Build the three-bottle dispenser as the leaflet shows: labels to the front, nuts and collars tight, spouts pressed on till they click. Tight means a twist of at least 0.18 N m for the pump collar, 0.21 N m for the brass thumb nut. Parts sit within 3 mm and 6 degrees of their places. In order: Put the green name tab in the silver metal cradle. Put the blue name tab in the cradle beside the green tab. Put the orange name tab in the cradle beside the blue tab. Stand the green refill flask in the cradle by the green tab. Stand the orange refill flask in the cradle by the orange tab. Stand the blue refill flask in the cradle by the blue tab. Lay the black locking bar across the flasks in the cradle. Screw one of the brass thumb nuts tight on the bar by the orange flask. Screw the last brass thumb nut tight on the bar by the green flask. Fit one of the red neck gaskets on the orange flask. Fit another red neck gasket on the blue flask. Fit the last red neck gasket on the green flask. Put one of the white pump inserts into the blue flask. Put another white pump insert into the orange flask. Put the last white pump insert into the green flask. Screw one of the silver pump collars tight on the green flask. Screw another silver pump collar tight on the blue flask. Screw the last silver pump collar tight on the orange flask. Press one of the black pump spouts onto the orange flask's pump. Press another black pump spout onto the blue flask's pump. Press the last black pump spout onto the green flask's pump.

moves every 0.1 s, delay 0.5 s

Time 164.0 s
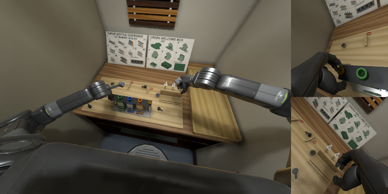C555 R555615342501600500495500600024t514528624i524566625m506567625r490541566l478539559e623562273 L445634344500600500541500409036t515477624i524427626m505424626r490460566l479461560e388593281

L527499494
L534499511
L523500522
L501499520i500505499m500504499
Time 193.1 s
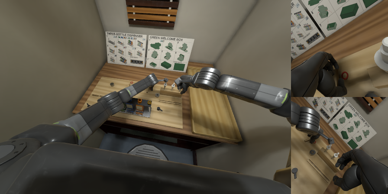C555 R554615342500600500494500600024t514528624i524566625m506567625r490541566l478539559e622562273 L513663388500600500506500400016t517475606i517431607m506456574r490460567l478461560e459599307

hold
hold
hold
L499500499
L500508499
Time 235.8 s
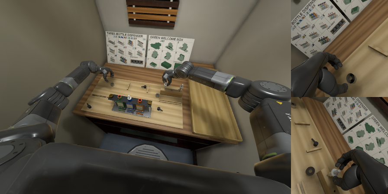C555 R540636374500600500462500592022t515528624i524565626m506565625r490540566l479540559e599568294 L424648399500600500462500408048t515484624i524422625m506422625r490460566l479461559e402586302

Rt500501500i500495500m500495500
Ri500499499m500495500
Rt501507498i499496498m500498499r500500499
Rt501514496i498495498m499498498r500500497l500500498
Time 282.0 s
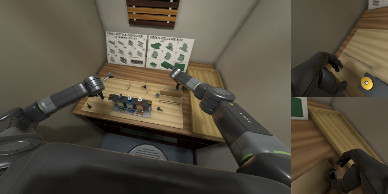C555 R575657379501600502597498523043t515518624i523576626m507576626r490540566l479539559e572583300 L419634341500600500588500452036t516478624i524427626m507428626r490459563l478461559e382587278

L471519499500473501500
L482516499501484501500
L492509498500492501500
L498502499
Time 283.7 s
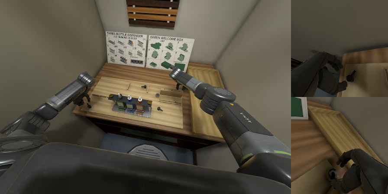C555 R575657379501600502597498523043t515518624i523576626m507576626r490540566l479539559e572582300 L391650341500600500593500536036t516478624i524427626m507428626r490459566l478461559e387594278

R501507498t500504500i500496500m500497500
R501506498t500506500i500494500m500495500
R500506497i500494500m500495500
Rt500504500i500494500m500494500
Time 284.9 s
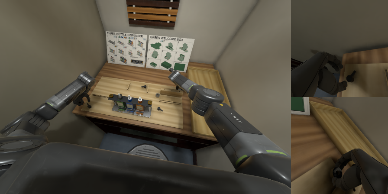C555 R576663380501600502597498524028t515523625i524566626m507567626r491541563l479539559e563585300 L391650341500600500593500536036t516478624i524427626m507428626r490459566l478461559e387594278

R500503499t501513497r500501497l500500498
R501503500l500500498
R501503500t501507499i500497499m500497499r500500499l500500499
Rt501500500i501500500m500500501r500500502l500500501
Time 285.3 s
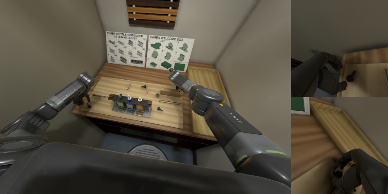C555 R575664380501600502597499524026t515525624i524566625m506567625r490542560l479540556e563585300 L391650341500600500593500536036t516478624i524427626m507428626r490459566l478461559e386594278

Rt501499500i500501500m500501500
Rt501499500i500502500m500502500
Rt500499500i500503500m500502500
Ri500502500
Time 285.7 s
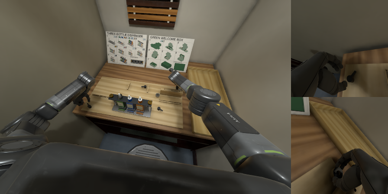C555 R576664381501600502597498523027t515525624i523566625m506567625r490542558l479540554e560585301 L391650342500600500593500536036t516478624i524427626m507428626r490459566l478461559e387594279

R500500499m500501500l501500501
R500502499
R500502498t500504500i500496500m500495500r500498506l501499505
hold
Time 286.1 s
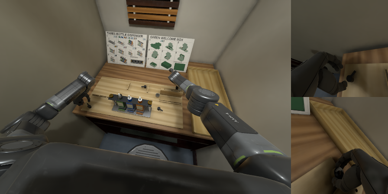C555 R576665380501600502597498523031t515523624i524568625m506570625r490542560l478540555e559585300 L391650341500600500593500536036t516478624i524427626m507428626r490459566l478461559e387594278

Rt500501500i500496500m500498500
Ri499500500m500499499
Rt500507499i500498500m500496499r500500499l500500501
Rt501513498i499496499m500494498r500500497l500501499
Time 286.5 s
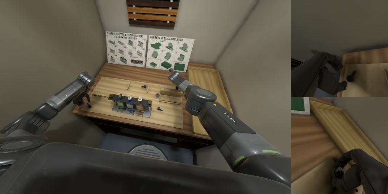C555 R576665381501600502597498523031t515523624i524568625m506570625r490542561l479540556e556585301 L391650342500600500593500536036t516478624i524427626m507428626r490459566l478461559e387594278

Rt501516497i499494498m500493498l500501498
R501504499t501514497i499494498r500500497l501501498
Rt501515496i499493498m500491497r500500497l500501498
Rl500501498
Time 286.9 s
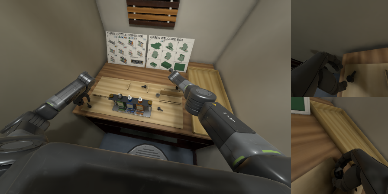C555 R576664380501600502597498523029t515523624i523566625m506568625r490540565l479539558e556585301 L391650342500600500593500536036t516478624i524427626m507428626r490459566l478461559e387594278

Rr500500497l500500498
Rl500501498
Rr500501497l500501498
hold
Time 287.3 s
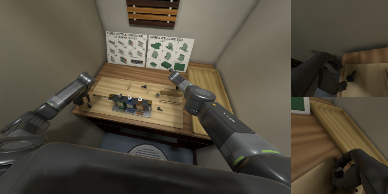C555 R576665381501600502597498523027t515525624i523565625m506567625r490540562l479540554e555585301 L391650342500600500593500536036t516478624i524427626m507428626r490459566l478461559e387594278

hold
R500492499i500494499m500492498r499501498
R500480499
R499464498500498500500
R495453495500496501500
R486448491500492501500
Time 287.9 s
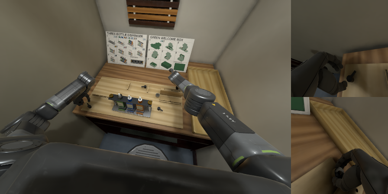C555 R576665381501600502597498523026t515525624i523565625m506567625r490541557l478542551e555585301 L391650342500600500593500536036t516478624i524427626m507428626r490459566l478461559e387594278

R476449488500488500500
R466453484500483500500
R459458482499478500500
R453464479499475500500
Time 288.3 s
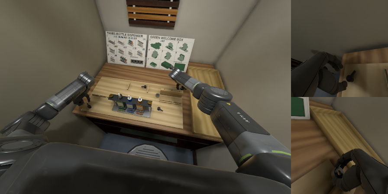C555 R574653380501600502597498526026t515525624i524565625m506568626r490542556l478542551e574581300 L391650341500600500593500536036t516478624i524427626m507428626r490459566l478461559e386594278

R449469477499473500500
R446474475499471500500
R443476475499470501500
R441480474499469501500
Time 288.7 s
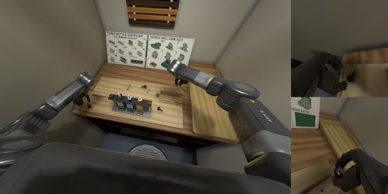C555 R561634374501600503588498547026t515525624i524565625m506568626r490542556l478542551e587573299 L390650341500600500593500536036t516478624i524427626m507428626r490459566l478461559e386594278

R441482474500469501500
R438484472500468500500t501512497i499495498m500492497r500501499
R440485473500468500500t500511498i499496499m500493498
R439486473500467501500t500510498e481496507
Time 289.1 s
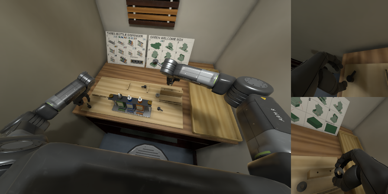C555 R539623365500600502563499578026t515525624i524565625m506568626r490542556l478542551e589567300 L391650341500600500593500536036t516478624i524427626m507428626r490459566l478461559e386594278

R440486473500468501500t500511498e479497507
R441488473500469501500e474496508
R442491474500470501500e474498507
R446499476500472501500t501512497m500493497
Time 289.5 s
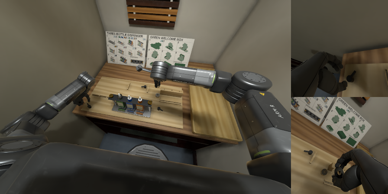C555 R514617354499600502522499597027t515525624i524565625m506568626r490543556l478542551e584564303 L391650341500600500593500536036t516478624i524427626m507428626r490459566l478461559e387594278

R452506479500475501500t501514497i499495498m500492497
R467515484500482501500t501515496i499494498m500491497
R484519492500490501500
R496514497
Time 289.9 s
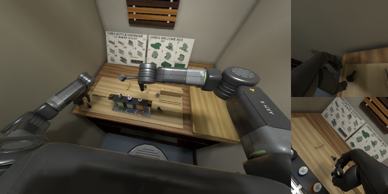C555 R489613344498600501478499597027t515524624i524565625m506568626r490543556l478542551e574562306 L391650341500600500593500536036t516478624i524427626m507428626r490459566l478461559e387594278

R500505499t500510498i499496499m500493498
R501500498
hold
hold
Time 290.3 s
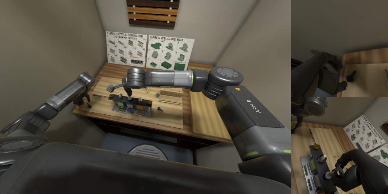C555 R474618338498600500453499588026t516525624i524565625m506568626r490543556l478542551e567565306 L391650342500600500593500536036t516478624i524427626m507428626r490459566l478461559e387594278

R500498500502500499500
R499498500503500497500
R500501500
R501505499
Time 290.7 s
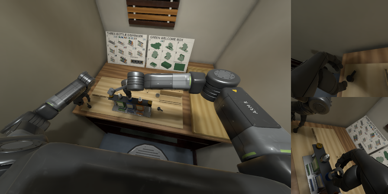C555 R474619337497600500452499588027t515524624i524565625m506568626r490543556l478542551e566566306 L391650342500600500593500536036t516478624i524427626m507428626r490459566l478461559e387594278

R501508499
R501510499
R501511499
R501509499
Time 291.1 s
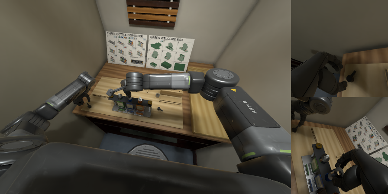C555 R473620338500600503452498588027t515524624i524565625m506568626r490543556l478542551e565565307 L391650342500600500593500536036t516478624i524427626m507428626r490459566l478461559e387594278

R501506499
R501503499
R501501499
hold
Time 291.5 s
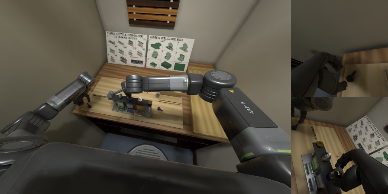C555 R474624338500600503452498588027t515524624i524565625m506568626r490543556l478542551e565568306 L391650342500600500593500536036t516478624i524427626m507428626r490459566l478461559e387594278

hold
hold
R500499499500500499500
hold
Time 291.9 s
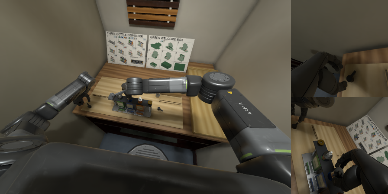C555 R474626338500600503452498588027t515524624i524565625m506568626r490543556l478542551e565569306 L391650342500600500593500536036t516478624i524427626m507428626r490459566l478461559e387594278

R501500499
R501500499
R501501499
hold
R501501499
R501501499
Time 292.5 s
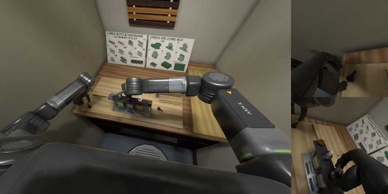C555 R473626338501600503452498588027t515524624i524565625m506568626r490543556l478542551e564569306 L391650342500600500593500536036t516478624i524427626m507428626r490459566l478461559e387594278

R501502499
R501502499
R501502498
R501501498
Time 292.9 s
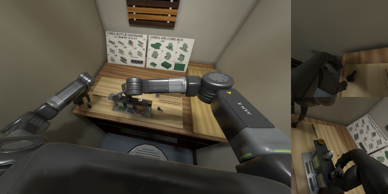C555 R474627338501600503452498588027t515524624i524565625m506568626r490543556l478542551e564569306 L391650342500600500593500536036t516478624i524427626m507428626r490459566l478461559e387594278

R501501499
R501502499t501511498i499497500
R501501499
hold
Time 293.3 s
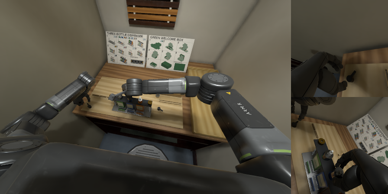C555 R474628338501600503452498588027t515524624i524565625m506568626r490543556l478542551e564570306 L391650342500600500593500536036t516478624i524427626m507428626r490459566l478461559e387594278

Rt501513497i499496498
Rt501511498i500496499
hold
hold
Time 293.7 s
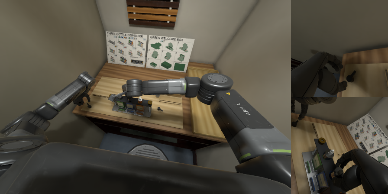C555 R474629338501600503452498588027t515524624i524565625m506568626r490543556l478542551e564570306 L391650342500600500593500536036t516478624i524427626m507428626r490459566l478461559e387594278

Rt501509498i499497499m499495498
R501500499t500503499i500499499m500498499
Rt500499500i500501500m500501500
Rt500499500i500502500
Rt500498500i500502500m500502500
Rt500498500i500503500m500503500
Rt500495500i500507500m500506500r500499501l500499501
Rt500497500i500507500r500499502l500500503
Rm500503500r500498506l500499504
Ri499502500m500500499r500499504l501497504
Rl501498505
R500499499t500501500r500498503
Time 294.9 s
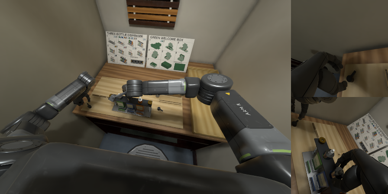C555 R474629338501600503452498588033t515521624i524568625m506571626r490543556l478542551e564570306 L391650342500600500593500536036t516478624i524427626m507428626r490459566l478461559e387594278

R502500500r500498503
R509501503499500500500r500499503l500500502
R516501507498500501500
R513500511498500501500r500501501
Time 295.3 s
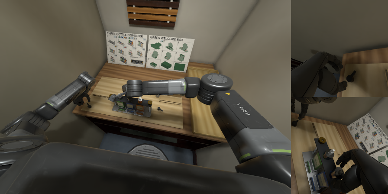C555 R474629338501600503452498588041t515519624i524574625m506575625r490541561l478539556e564570306 L391650342500600500593500536036t516478624i524427626m507428626r490459566l478461559e387594278

R503499511r500501501l501500500
R484499499r500501501e483506500
R471499485e474518497
R480499474r500500501e485515497
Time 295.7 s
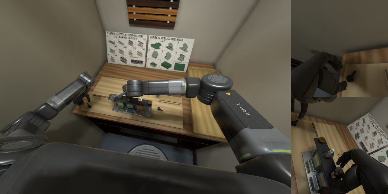C555 R476630339501600502452499588040t515519624i523574625m506574625r490539564l478539559e567570305 L391650342500600500593500536036t516478624i524427626m507428626r490459566l478461559e387594278

R501499475e504504499
R525499491
R535499511
R523500523
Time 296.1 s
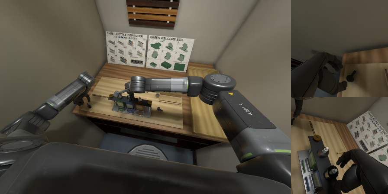C555 R474630341501600500452500588043t511517624i523574625m506574625r490540565l479539560e562573305 L391650341500600500593500536036t516478624i524427626m507428626r490459566l478461559e387594278

R501500523i499496500m499496500
R476499506m500499500
R466499487e469509500
R480499474e486509498
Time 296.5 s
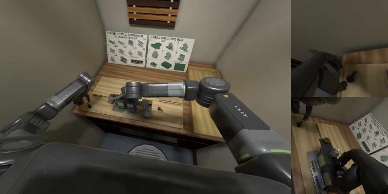C555 R476630335500600501452499588043t515519624i524576625m507580626r490540566l479539560e569573304 L391650342500600500593500536036t516478624i524427626m507428626r490459566l478461559e388594278

R502499475e505501499
R526499492
R535499511
R524500524
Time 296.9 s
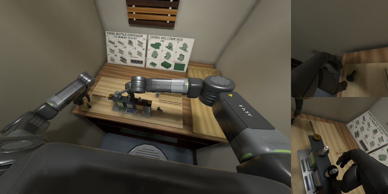C555 R473630341501600500452500588043t512516624i523574626m506574625r490540566l479539560e561573305 L391649341500600500593500536036t516478624i524427626m507428626r490459566l478461559e386594278

R502500523m499495499
R476499506m500499500
R465499487e468510500
R479499475e483508499
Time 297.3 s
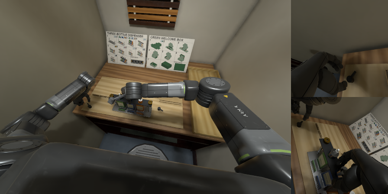C555 R476630335500600501452499588044t515519624i524575626m507580626r490540566l479539560e569573304 L391650342500600500593500536036t516478624i524427626m507428626r490459566l478461559e388594278

R502499475e505502499
R527499492
R536499510
R524500523
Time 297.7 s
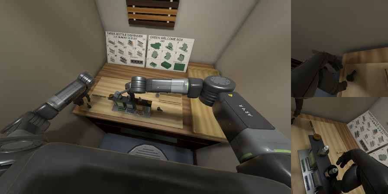C555 R473631341501600500452500588043t512516624i523574626m506574625r490540566l479539560e561573305 L391650341500600500593500536036t516478624i524427626m507428626r490459566l478461559e386594278

R501501523m499495499
R476499506
R466498488m499500500e469510500
R480498475m500501500e485508499
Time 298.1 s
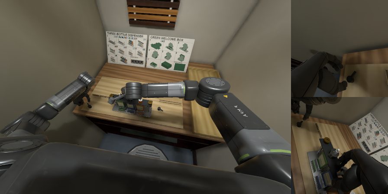C555 R476630335500600501452499588044t515519624i524575626m507580626r490540566l479539560e569573304 L391650342500600500593500536036t516478624i524427626m507428626r490459566l478461559e388594278

R502499475e505501499
R526499492e524495499
R536500511
R524501524m499495499
